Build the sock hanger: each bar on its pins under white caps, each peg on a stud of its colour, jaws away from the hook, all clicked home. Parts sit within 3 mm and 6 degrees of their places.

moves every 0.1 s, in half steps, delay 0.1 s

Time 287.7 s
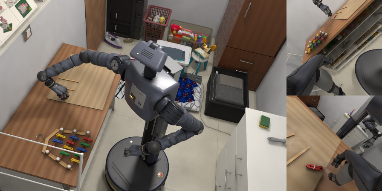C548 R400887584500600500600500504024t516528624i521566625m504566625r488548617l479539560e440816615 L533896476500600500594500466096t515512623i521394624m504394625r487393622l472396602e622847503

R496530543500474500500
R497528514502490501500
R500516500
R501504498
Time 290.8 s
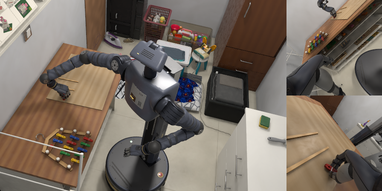C548 R399899591500600499598500520011t515533625i522559625m504558625r489546616l479539560e440820612 L533896476500600500594500466096t515512623i521394624m504394625r487393622l472396602e622847503

R501474498
R501450485503508499500t500502499r500500499
R503436467501518498500t500504499r500500499
R503452436500536500500t500506499r500501499
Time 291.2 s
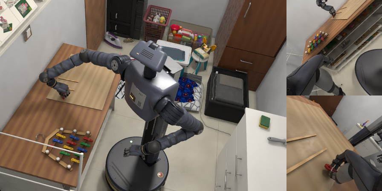C548 R400891589500600500599500516011t515532625i522558624m504558624r489548616l479539560e440816615 L533896476500600500594500466096t515512623i521394624m504394625r487393622l472396602e622848503

R502478408500552500500t500508499r500501500
R503494393501558498500t500509498i500497499
R503498393500558500500t500511498
R505498394498560499500
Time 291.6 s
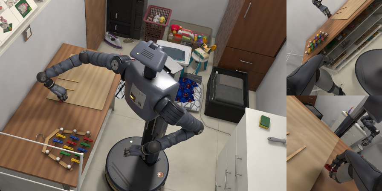C548 R401887569500600500597500478010t515533625i522559625m504558624r489548616l479539560e439822610 L533896476500600500594500466096t515512623i521394624m504394625r487393622l472396602e622848503

R505498394498560499500
R505500394500560500500
R503500393500560500500e503522484
R503502393498560499500e505522485
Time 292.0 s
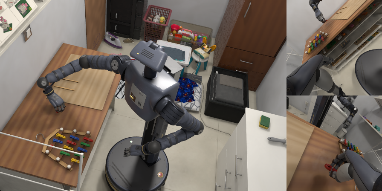C548 R402886545500600500578500437010t515534625i522559625m503558625r489548616l479539560e440828606 L533896476500600500594500466096t515512623i521394624m504394625r487393622l472396602e622847503

R503500393498560499500
R505500394500560500500
R503500393499560502500
R503502393499560502500
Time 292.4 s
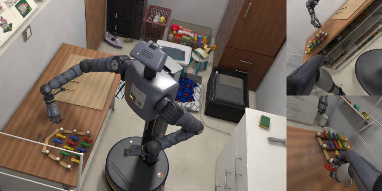C548 R403886522501600500542500409010t515534625i522559625m503558625r489548616l479539560e441834600 L533896476500600500594500466096t515512623i521394624m504394625r487393622l472396602e622847503

R503502393499560502500
R505502394499560502500
R505502394499558502500
R505506400500554500500
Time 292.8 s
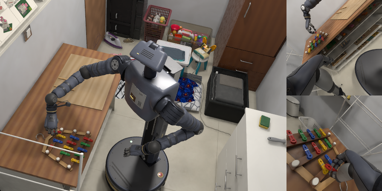C548 R405886498501600500498500400010t515534625i522559625m503558625r489548616l479539560e441841589 L533896476500600500594500466096t515512623i521394624m504394625r487393622l472396602e622847503

R504512415499546502500
R501522448499530502500
R501524479499514502500
R499516496
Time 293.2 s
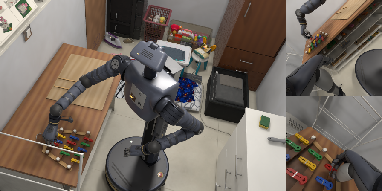C548 R405889483501600499470500405010t515534625i522559625m503558625r489548616l479539560e444846579 L533896475500600500594500466096t515512623i521394624m504394625r487393622l472396602e622847503

hold
hold
hold
R501506503502490501500
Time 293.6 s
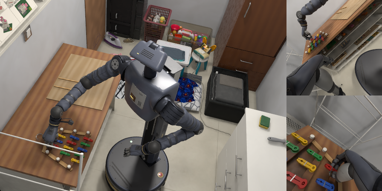C548 R405891483500600499469499405010t515534625i522559625m503558625r489548616l479539560e444847579 L533896476500600500594500466096t515512623i521394624m504394625r487393622l472396602e622847503

R501510504504480499500
R499510502504486499500
R500510500
R502520501
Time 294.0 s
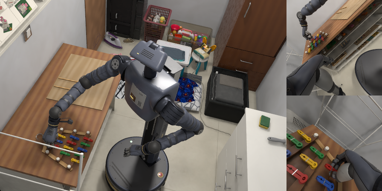C548 R405893483500600502478502402010t515534625i522559625m503558625r489548616l479539560e443846578 L533896476500600500594500466096t515512623i521394624m504394625r487393622l472396602e622847503

R501530503503500499500
R502536505t500499499r500499501
R501540509503500497500t499498499r500499501
R502540511t498498498r500500501
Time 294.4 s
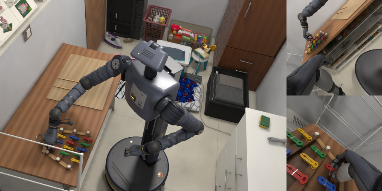C548 R405895483499600502478501402011t515532625i522558624m504557624r489544613l479539560e443846577 L533896476500600500594500466096t515512623i521394624m504394625r487393622l472396602e622847503

R504534512504500495500t498501498r499503502
Rt498506497r499505503
R504530514t499510498i500498500
R503518510
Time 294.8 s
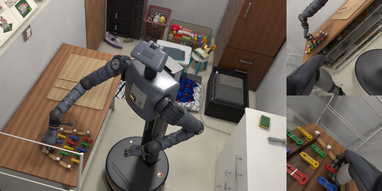C548 R405896482499600502479501402011t514530624i522557624m504556622r489543611l479539560e443847577 L533896476500600500594500466096t515512623i521394624m504394625r487393622l472396602e622847503

R502508507501502496500t501503501r500502502
R501508504t501503501r500502502
R501508504t502503501r500502502
Rt502505500r500503502
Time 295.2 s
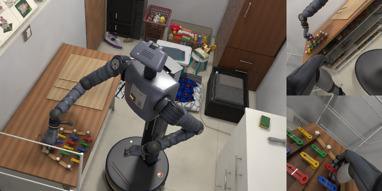C548 R405896483500600502478502402011t515531625i522557625m504556623r489544612l479539560e443847577 L533896476500600500594500466096t515512623i521394624m504394625r487393622l472396602e622848503

Rt502508499r500503502
Rt502510497m500498499r500503503
R499508502501510498500
R498510499501520498500
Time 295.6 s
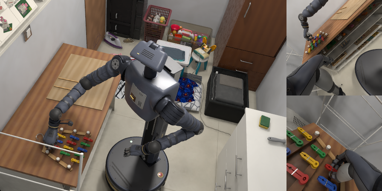C548 R405896483500600502475502403010t515532625i522558625m504557624r489545613l479539560e444847577 L533896476500600500594500466096t515512623i521394624m504394625r487393622l472396602e622847503

R500510500501516498500t500503498r499501502
Rt499504498
Rt499505497r499502502
Rt499508497
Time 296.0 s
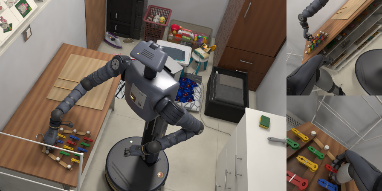C548 R405896482500600502469502405011t514531624i522557625m504557623r489544612l479539560e445848577 L533896476500600500594500466096t515512623i521394624m504394625r487393622l472396602e622847503

Rt500511497r500505503
Rt500510498
Rt501496500i500503500m500503500r499503503
R499508502t501493500i499503500r499504503
Rt502494500i499503500m501503500
Rt501497500i500503500m501503500r498505503
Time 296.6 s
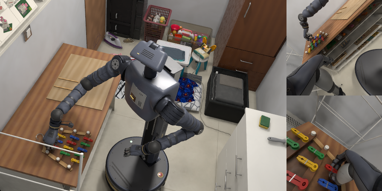C548 R405896482500600502469502405017t515527624i522560625m504559623r489544612l479539560e445848577 L533896476500600500594500466096t515512623i521394624m504394625r487393622l472396602e622847503

Rt500501500i500503500m501503500
Rt499502500i501503500m500503500
Rt499502500i501503500m499503500r499505503
Ri501503500m499503500
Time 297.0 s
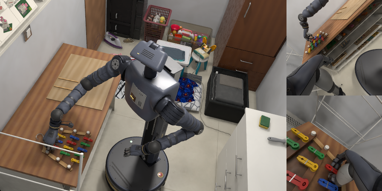C548 R405896482500600502469502405020t515527624i522563625m504562623r488545612l479539560e445848577 L533896476500600500594500466096t515512623i521394624m504394625r487393622l472396602e622847503

Ri500503500m499503499
Ri500503500m498503499r500504503
Rm499503500
Ri500501499m500505501
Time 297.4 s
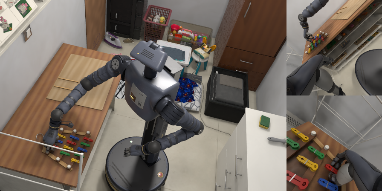C548 R405896482500600502469502405023t515528624i523567624m503565622r489546612l479539560e445848577 L533896476500600500594500466096t515512623i521394624m504394625r487393622l472396602e622847503

Rm501506502r500503502
Rm501506502r499502502
R500500500500500500500m501506502r499501502
R499490497m501506502r500500501
R499480497m500504501
R498474499m499500500r500500501
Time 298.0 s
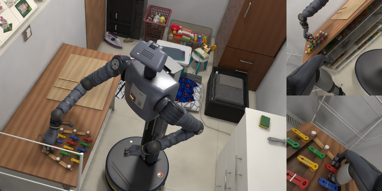C548 R405895482500600502469502405026t515528624i523567624m504572624r488546613l479539560e444847577 L533896476500600500594500466096t515512623i521394624m504394625r487393622l472396602e622847503

R500478500i499498500m499497500
R500484500i499497500m500497501r500500501
R500486500m500497501r500501501
R500486500i499498500m500497500r500501501
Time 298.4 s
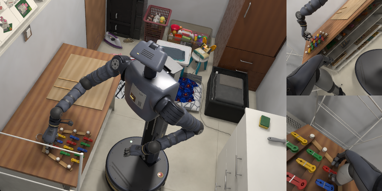C548 R405890482500600502469502405024t515528624i522565624m504570624r488546614l479539560e443846577 L533896476500600500594500466096t515512623i521394624m504394625r487393622l472396602e622847503

Rm500497500r500501501
Rr500501501
Ri500500501m500499501
Rr500500501
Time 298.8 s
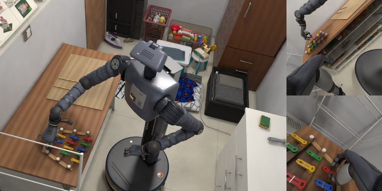C548 R405889482500600502469502405022t515528624i521564624m504566625r488548616l479539560e443846578 L533896476500600500594500466096t515512623i521394624m504394625r487393622l472396602e622847503

Rt500503500i503502501m503498500r501491488
R498500506t500504500i503499501m503496500r502488460
R495500515t500504500i502498501m502495500r501495453
R492500529t500504500i501496500m500495500
R488500540497500501500t500504500i500495500m500495500
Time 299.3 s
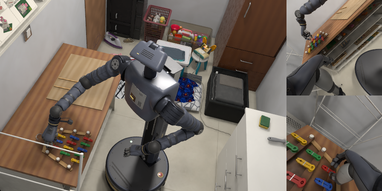C548 R404889484500600502469502405016t515532624i524563626m506562625r490538572l479539560e443845580 L533896476500600500594500466096t515512623i521394624m504394625r487393622l472396602e622847503

R485500548t500504500i500495500m500495500r500501497
R486498546t500504500i500495500m500495500
R491500533498500499500t500504500i500494500m500495500
R493500519t500504500i500494500m500495500
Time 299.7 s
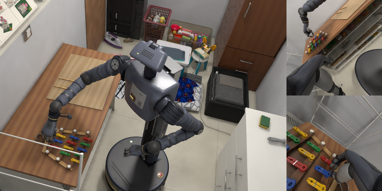C548 R401889494499600500469500405005t515537624i524557626m506556625r490540566l479539560e443843589 L533896476500600500594500466096t515512623i521394624m504394625r487393622l472396602e622847503

R497500508t500504500i500494500m500495500
Rt500504500
Rt500501500m500499500
Rt500506498i499496498m500497498r500500499l500500499
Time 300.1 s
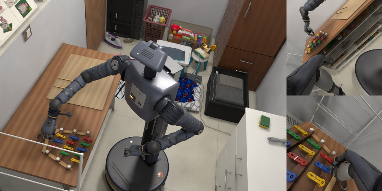C548 R401889496500600500469500405000t515541625i524551626m506551626r490540566l479539560e443843590 L533896476500600500594500466096t515512623i521394624m504394625r487393622l472396602e622847503

R500502500t501511496i498494498m499494497r500500497l500500497
R500506500t501515494i498493497m499493496l501500497
R500510500500498500500t500506498i499497499m500497499r500500497l501501497
R500516500t500503499i499498499m500499499r500500497l501501498
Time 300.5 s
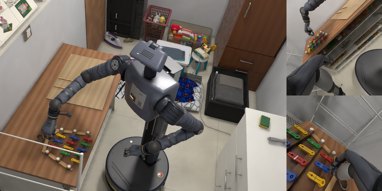C548 R400890496500600500469500405000t515543624i524550625m506550625r490540563l479539557e444843589 L533896476500600500594500466096t515512623i521394624m504394625r487393622l472396602e622847503

R500520500m500499500r500500497l500500498
R501522503503500499500r500501498l500501498
R502524505l500500499
R507536511505500498500m500498499
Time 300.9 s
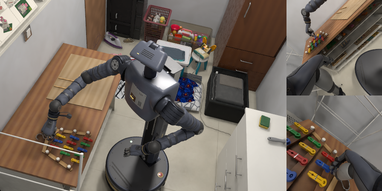C548 R400893495500600500470499405000t515542624i523550625m506550625r490541561l479540554e444844589 L533896476500600500594500466096t515512623i521394624m504394625r487393622l472396602e622847503

R507550515508500496500
R507552517t501506498i500498499m500497498l500500501
Rt502511496i499496498m499495497r500501499l500501500
Rt502514495i499495498m499494497r500501498l500501499
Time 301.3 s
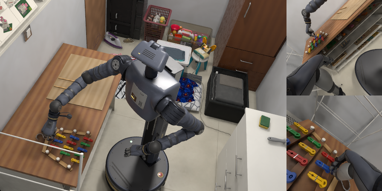C548 R400893495500600499469499405000t515542624i523548624m506550625r490541560l478540555e444844588 L533896476500600500594500466096t515512623i521394624m504394625r487393622l472396602e622847503

Rr500501497l500501498
R507546517l500501498
R505526510505500498500r500501498l500501498
R502502505503500499500r499501498
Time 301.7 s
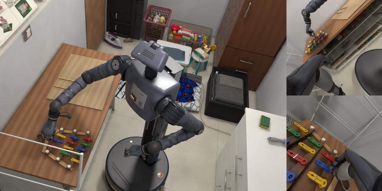C548 R400893495500600499469499405000t515543624i524549625m505549625r490542557l478542552e444844589 L533896476500600500594500466096t515512623i521394624m504394625r487393622l472396602e622847503

R503490503
R506480508
R512478532
R518488551
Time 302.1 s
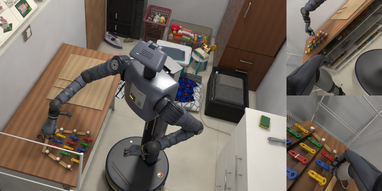C548 R402890499500600500469500405000t515543623i524549625m505549625r489543556l478542551e444842593 L533896476500600500594500465096t515512623i521394624m504394625r487393622l472396602e622848503

R514508545t501509497i498496498m500496498r500501498l500500499
R507524528t501502500i499499500m501499500r500501499
R504528514t501501499r500500501l501499501
R504526508503498499500t501502499i500499500m500499500r500499503l501499503
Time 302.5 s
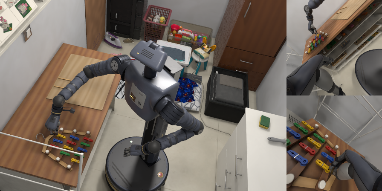C548 R404893506500600499469499405000t515542624i524550625m506550625r490543556l478542551e447841599 L533896476500600500594500466096t515512623i521394624m504394625r487393622l472396602e622847503

R507536511505498498500i500498499r500498504l501499503
R508550513508500496500l501499502
R509552516
Rr500500501l501499501
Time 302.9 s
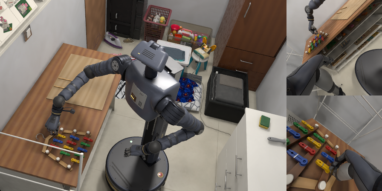C548 R404893505500600499469499405000t515541624i523548624m506550625r490541559l479540554e447841599 L533896476500600500594500466096t515512623i521394624m504394625r487393622l472396602e622847503

Rt501507498i500498500m500497499r500500501
R509550518m500497498l500500501
R509546518t501508498i499499500
R505526510505498498500t501509497i499499499
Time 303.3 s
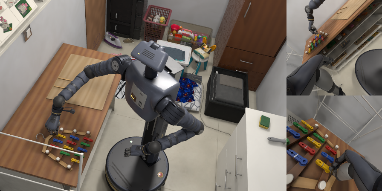C548 R404893506500600499469499405000t515541624i524548625m506549625r490541560l478540555e447841599 L533896476500600500594500466096t515512623i521394624m504394625r487393622l472396602e622847503

R502502501503498499500t501509497i499498499m500497498r500500499l500500499
R502488494t501510497i499496498
R505478485502500501500t501511496i499494498m499495498r500501498l501501498
R516478459t502512495m499495497r500501498l501501498
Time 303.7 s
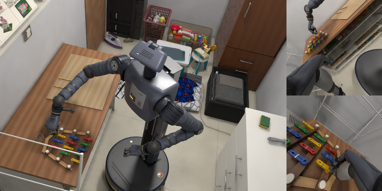C548 R404891505500600500469500405000t515543624i524550625m506550625r490541559l478540554e446841599 L532896476500600500594500465096t515512623i521394624m504394625r487393622l472396602e622848503

R528488431t501508497i499496498m500496498r500501497l501501498
R531496418t500502499i499499499m500499499r500501498l500501498
R530500415t501502499r500500501l500500501
R531502416
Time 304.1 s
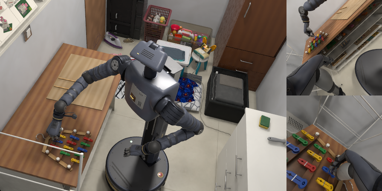C548 R411889488500600500469500405000t515542624i524550625m506550625r490543557l478541552e445846586 L533896476500600500594500466096t515512623i521394624m504394625r487393622l472396602e622847503

R532502420m500499500r500499502
R525512441r500499502l501499501
R512526466
R506530487500500500500l500499501
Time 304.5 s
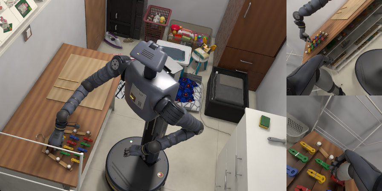C548 R416892475500600501469500405000t515542624i524550625m506550625r490541560l479540554e447850574 L533896476500600500594500466096t515512623i521394624m504394625r487393622l472396602e622847503

R503526503503500499500l500500501
R504538512505500498500t501503499i500499500m500498499
R505552517
R506554519508500496500
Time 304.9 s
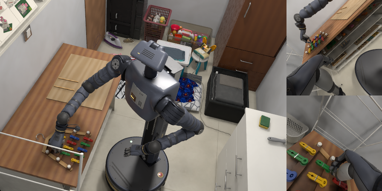C548 R416893474499600499469499405000t514540624i523547624m506549625r490541560l478540555e447850573 L533896476500600500594500466096t515512623i521394624m504394625r487393622l472396602e622847503

Rt501504499
Ri501502501
R506554519
R506550519t501504498i501503501
R504526512507500498500
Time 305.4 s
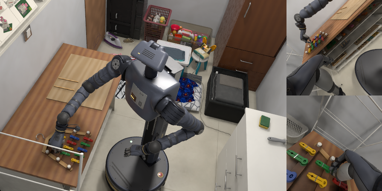C548 R416893474499600499469499405000t514540624i523547624m506549625r490541560l478540555e447850573 L533896476500600500594500466096t515512623i521394624m504394625r487393622l472396602e622847503

R502502505503500499500
R506488502t500503499
R514478507
R538478524
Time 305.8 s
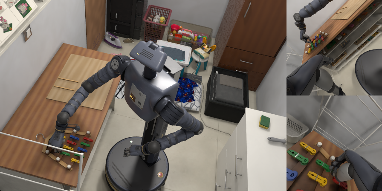C548 R417891475500600500469500405000t515541623i524550625m506549625r490541560l478540555e447850575 L532896476500600500594500465096t515512623i521394624m504394625r487393622l472396602e622848503

R562490541
R573498547
R575500547
R577502548i500499499
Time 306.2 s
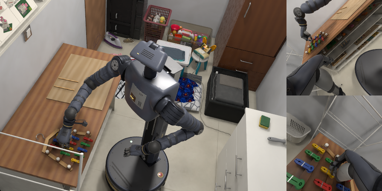C548 R432889485500600499469499405000t515541623i524550625m506549625r490541560l478540555e453852586 L533896476500600500594500466096t515512623i521394624m504394625r487393622l472396602e622848503

R573504545
R555514532
R533526520i499499500
R515528512503498499500
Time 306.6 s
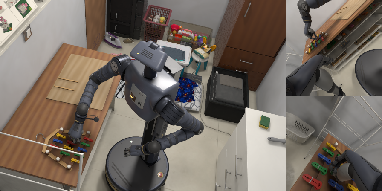C548 R444891492500600500469499405000t515541623i524550625m506549625r490541560l478540555e459852595 L533896476500600500594500466096t515512623i521394624m504394625r487393622l472396602e622847503

R504526508i499498500
R500536511505500498500
R503548516510500497500
R502550518
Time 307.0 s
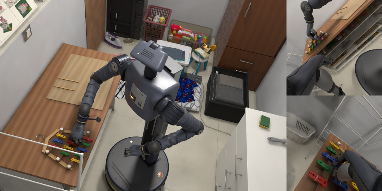C548 R445893492499600499469499405000t514540624i523547624m506549625r490541560l478540555e459852596 L533896476500600500594500466096t515512623i521394624m504394625r487393622l472396602e622847503

hold
hold
hold
R500526511507500498500
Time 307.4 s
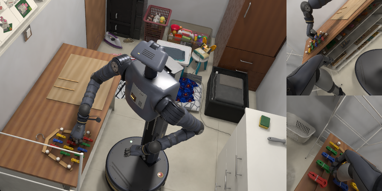C548 R445893492500600499469499405000t514540624i523547624m506549625r490541560l478540555e459852596 L533896476500600500594500466096t515512623i521394624m504394625r487393622l472396602e622847503

R501502504504500499500t500503499
R499494502
R500486500500500500500
R501472498
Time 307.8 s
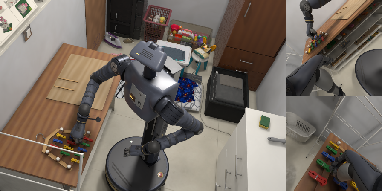C548 R445891493500600500469500405000t514540623i524549625m506549625r490541560l478540555e459852596 L533896476500600500594500465096t515512623i521394624m504394625r487393622l472396602e622848503

R500466500
R498476499
hold
Rt500503499
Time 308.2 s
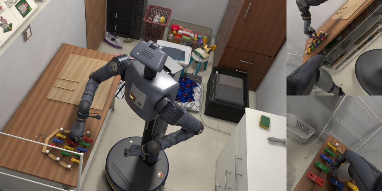C548 R444886493500600500469500405000t514540623i524549625m506549625r490541560l478540555e457851595 L533896476500600500594500466096t515512623i521394624m504394625r487393622l472396602e622847503

hold
R500498500t500502499
R500488500t500493501i501509502m501509502r500500501l501500501
R498474506t499475502i503525502m501527502r500499503l501499503
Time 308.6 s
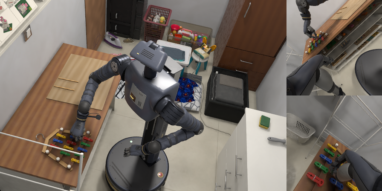C548 R445885493500600500469500405000t515540623i524551625m506551625r490541561l479540555e457851595 L533896476500600500594500466096t515512623i521394624m504394625r487393622l472396602e622847503

R493464532500506500500t499464501i501532501m500537501r500498504e499484527
R487462561500510500500t500470500i499527499m499530499l500499503e504470556
R484472588500514500500i498519498r500500502
R479484603500516500500m500506499l500500502
